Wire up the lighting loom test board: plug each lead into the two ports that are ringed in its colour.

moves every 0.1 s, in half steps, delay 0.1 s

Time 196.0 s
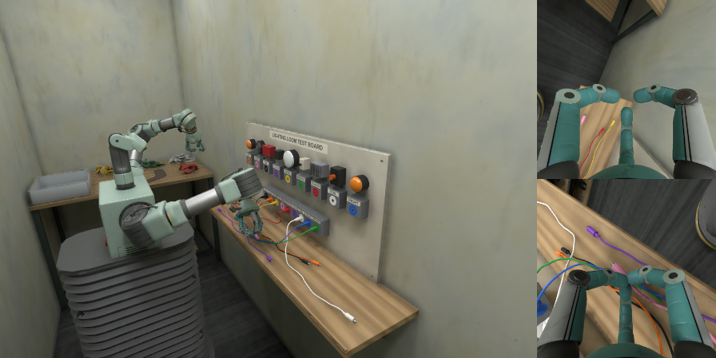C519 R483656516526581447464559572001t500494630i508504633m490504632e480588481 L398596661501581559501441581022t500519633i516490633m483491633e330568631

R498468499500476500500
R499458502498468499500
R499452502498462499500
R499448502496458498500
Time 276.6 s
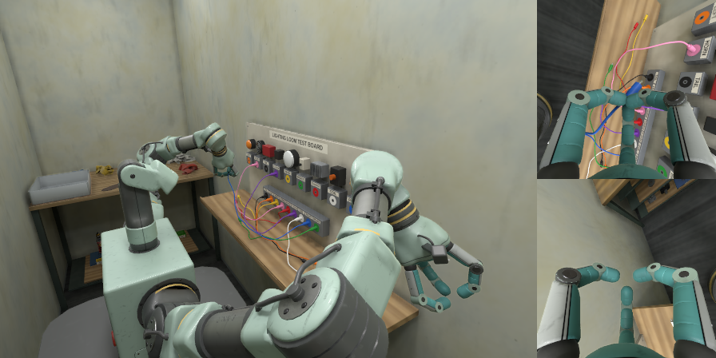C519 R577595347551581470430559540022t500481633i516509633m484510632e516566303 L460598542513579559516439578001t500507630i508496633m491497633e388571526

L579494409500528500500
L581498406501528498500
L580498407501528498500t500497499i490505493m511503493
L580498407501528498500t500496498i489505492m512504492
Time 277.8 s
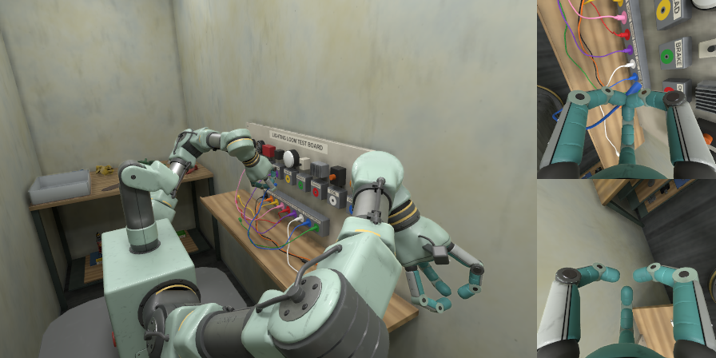C519 R577595346551581471430559541022t500481633i516509633m484510632e516566303 L505597492541579546552438559001t500507630i508496633m491497633e431559513

L581500410501530498500
L579502409501530498500
L579506409499528497500
L582512408499530497500
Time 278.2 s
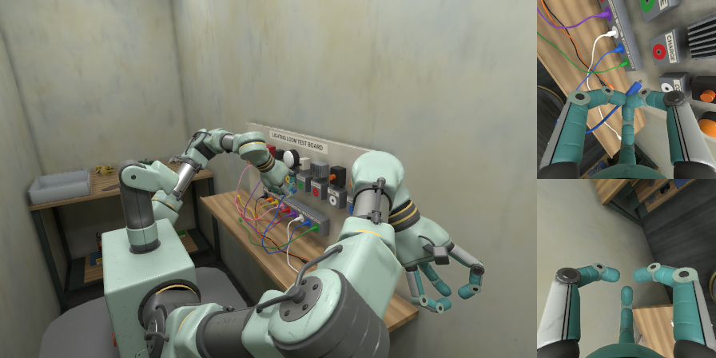C519 R577596346551581471430559541022t500481633i516509633m484510632e515566303 L521598476549578539562438548001t500507630i508496633m491497633e446559505

L582518408501528498500
L583522409501528498500
L583522418501526498500
L585522435499522497500
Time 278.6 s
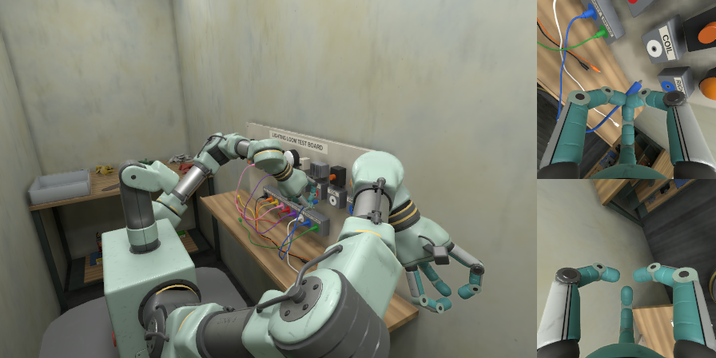C519 R577596346551581471430559541022t500481633i516509633m484510632e515566303 L536602459555578530569437537001t500507630i508496633m491497633e460562496

L580518460499516497500t500496498i490505492m511504492
L572514483i488506491m512504491
L555508501t500495497m513505490
L535502508500502500500t500497498i491504493m510503493
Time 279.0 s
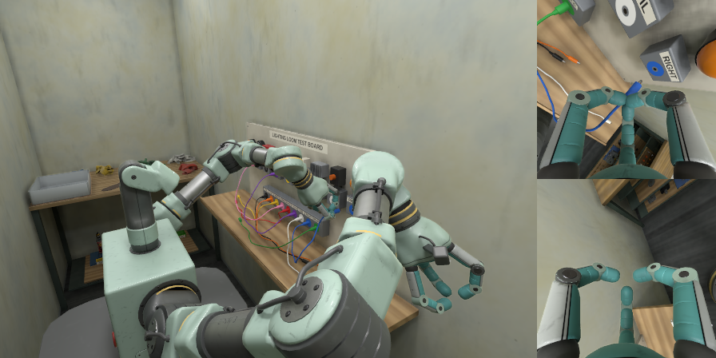C519 R577596346551581471430559541022t500481633i516509633m484510632e515566303 L550605454557578526571437532001t500507630i508496633m491497633e468567490

L518498508
L508498507
L502498504499500497500
hold
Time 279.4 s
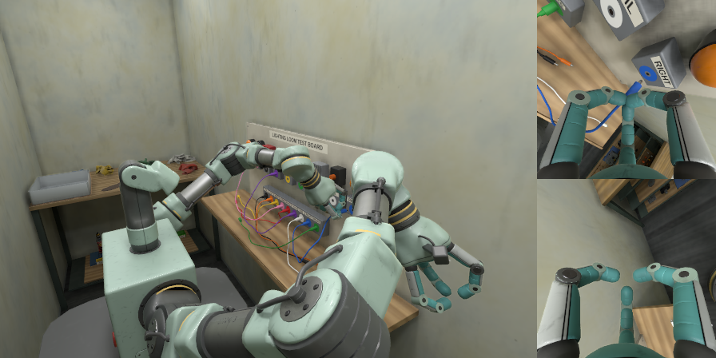C519 R577595346551581471430559541022t500481633i516509633m484510632e515566303 L553605455557578526571437531001t500507630i508496633m491497633e470568489

hold
L497496501
hold
hold
L507494508500502500500
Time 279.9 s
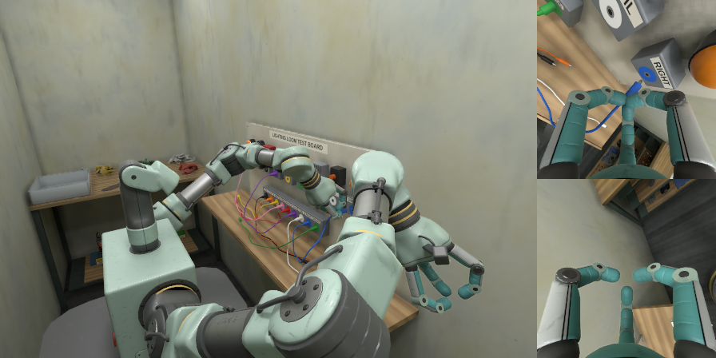C519 R577595346551581471430559541022t500481633i516509633m484510632e515566303 L553605455558577526571437532001t500507630i508496633m491497633e470568489

L515492513
L518496513
L515504506
L510510499
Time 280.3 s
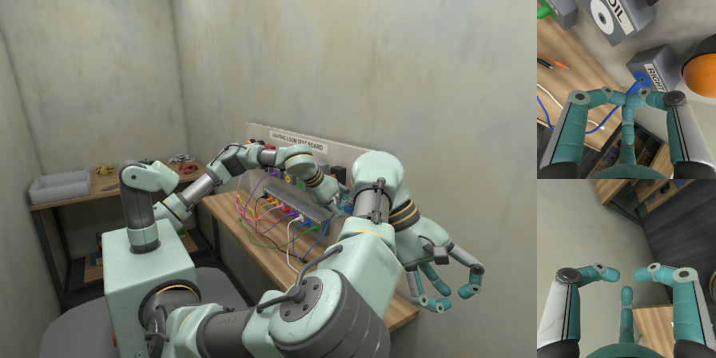C519 R577596346551581471430559541022t500481633i516509633m484510632e515566303 L556605457558578525571437531001t500507630i508496633m491497633e470569489

L508510498
L504504500
L504500505
L503494506
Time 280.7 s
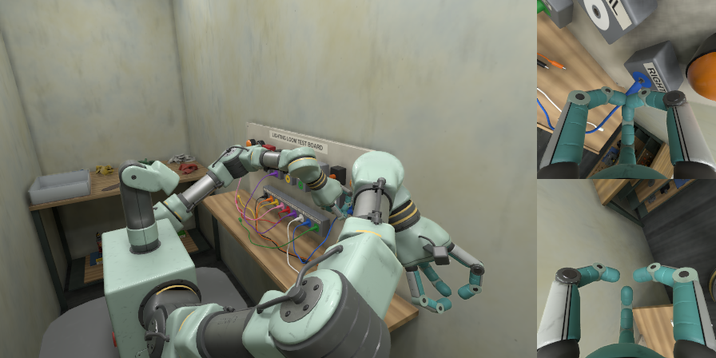C519 R577596346551581471430559541022t500481633i516509633m484510632e515566303 L558607457558578525571437531001t500507630i508496633m491497633e472570488

L504492509
L504492509500500500500t500496498i490505492m511504492
Li489506492m512505491
Lt500495497i488507491m513506490
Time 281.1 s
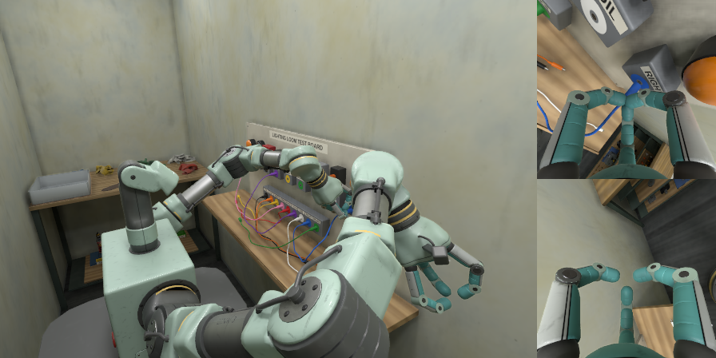C519 R577595346551581471430559541022t500481633i516509633m484510632e515566304 L559606457558578525571437531001t500506630i508495633m491497634e472570488

hold
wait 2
L506498506505500491500
L511496509507500483500
L517496514509500480500
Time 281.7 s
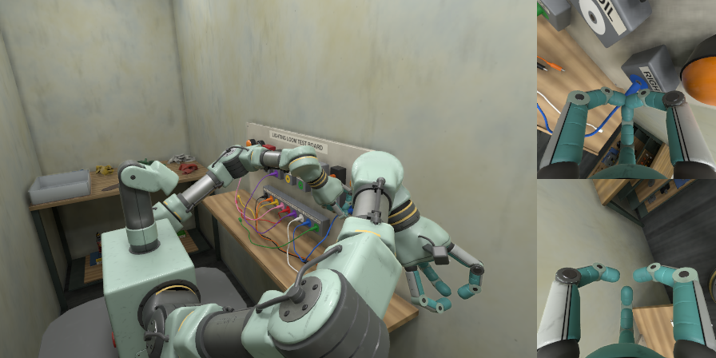C519 R577595346551581471430559541022t500481633i516509633m484510632e516566304 L559606457561575526569434529001t500506630i508495633m491496634e472571489

L521494519507500483500
L520496518
hold
L505500507
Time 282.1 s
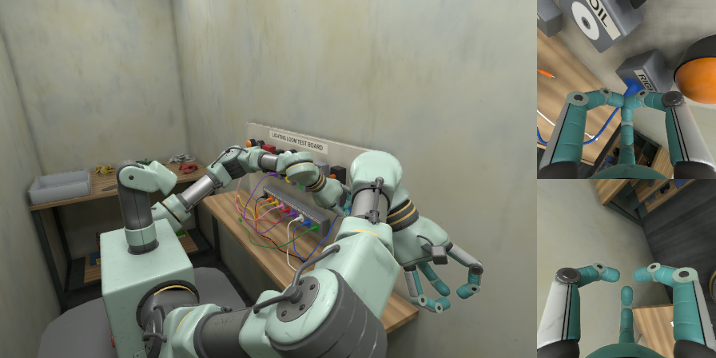C519 R576595346551581471430559541022t500481633i516509633m484510632e516566304 L561605458565570528565429527001t500504630i508493632m490495634e472571489

L495502502
L491502500
hold
Li488508491
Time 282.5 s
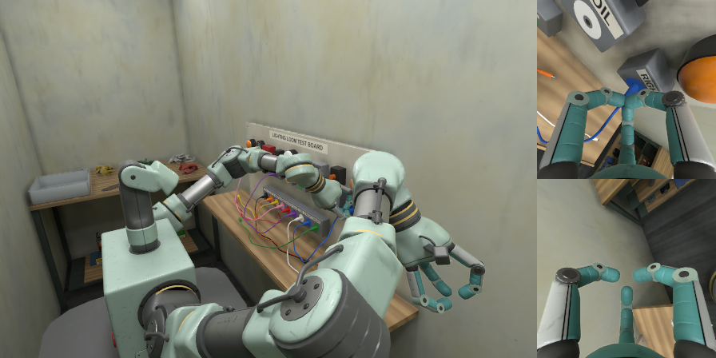C519 R578596347551581470430559540022t500481633i516509633m484510632e516566304 L560606458566570529564429527001t500506630i508495633m490497634e471571490

hold
Lt500497498i490507492m513505491
Lt500498499i491506494m511504493
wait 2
L496496502m511504492
